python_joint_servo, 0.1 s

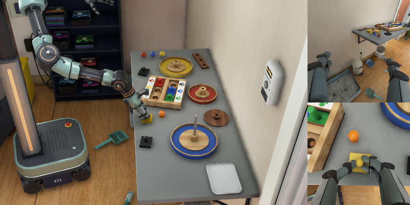R joints -4 54 69 61 -45 82, 474 -636 31, 47 -10 -88, -21 -98 0, 9, tips 0 -13 145, 12 14 147, -12 13 146. L joints -8 44 85 119 -52 -4, 516 334 138, 61 -72 -34, -78 -62 -8, 126, tips 0 75 145, 12 -74 147, -12 -74 147. Torso joints 824. Base. Camera 54 -1945 1213, 26 73 -63, 94 -33 0
right.servo_j([-0.071, 0.939, 1.197, 1.064, -0.786, 1.436])
right.gripper.move(0.009)
right.move_thumb(0.000, -0.013, 0.145)
right.move_index(0.012, 0.014, 0.147)
right.move_middle(-0.012, 0.013, 0.146)
left.servo_j([-0.132, 0.773, 1.476, 2.072, -0.910, -0.074])
left.gripper.move(0.126)
left.move_thumb(0.000, 0.075, 0.145)
left.move_index(0.012, -0.074, 0.147)
left.move_middle(-0.012, -0.074, 0.147)
torso.move(0.824)
base.move(0.000, 0.000, 0.000)

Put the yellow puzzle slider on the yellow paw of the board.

right.servo_j([-0.081, 0.952, 1.212, 1.069, -0.788, 1.449])
right.gripper.move(0.000)
right.move_thumb(0.000, -0.005, 0.142)
right.move_index(0.012, 0.006, 0.144)
right.move_middle(-0.012, 0.007, 0.144)
